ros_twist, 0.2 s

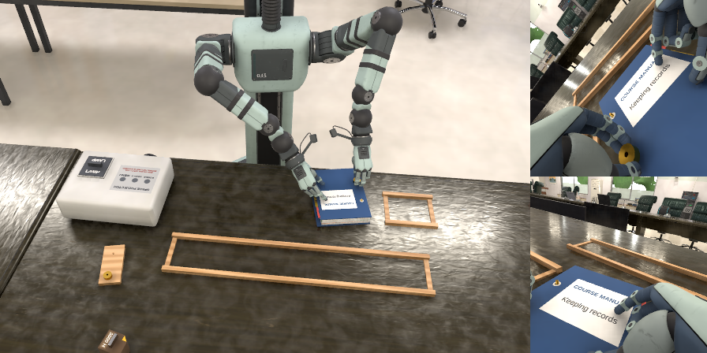R 554 137 44, 0 65 -76, 100 1 1, 35, tips 16 7 105, 14 73 106, 5 37 62, -8 34 54. L 514 254 50, 1 1 -100, -100 -6 -1, 19, tips 12 -24 104, 20 -55 105, 5 -56 105, -8 -34 55. Base. Camera 1609 -94 1170, -71 3 -71, 5 100 0

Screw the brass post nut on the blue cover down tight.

right_twist: {linear: {x: -0.001, y: 0.002, z: 0.001}, angular: {x: 0.00, y: 0.00, z: 0.00}}
right_gripper: {position: 0.039}
right_thumb: {thumb_x: 0.000, thumb_y: 0.000, thumb_z: 0.000}
right_index: {index_x: 0.000, index_y: 0.000, index_z: 0.000}
right_middle: {middle_x: 0.000, middle_y: 0.000, middle_z: 0.000}
right_ring: {ring_x: 0.000, ring_y: 0.000, ring_z: 0.000}
left_twist: {linear: {x: -0.003, y: 0.003, z: -0.003}, angular: {x: 0.01, y: 0.05, z: -1.69}}
left_gripper: {position: 0.001}
left_thumb: {thumb_x: 0.007, thumb_y: -0.034, thumb_z: -0.014}
left_index: {index_x: 0.000, index_y: 0.013, index_z: -0.005}
left_middle: {middle_x: 0.003, middle_y: 0.021, middle_z: -0.009}
left_ring: {ring_x: 0.000, ring_y: 0.005, ring_z: -0.010}
cmd_vel: {linear: {x: 0.000, y: 0.000}, angular: {z: 0.00}}
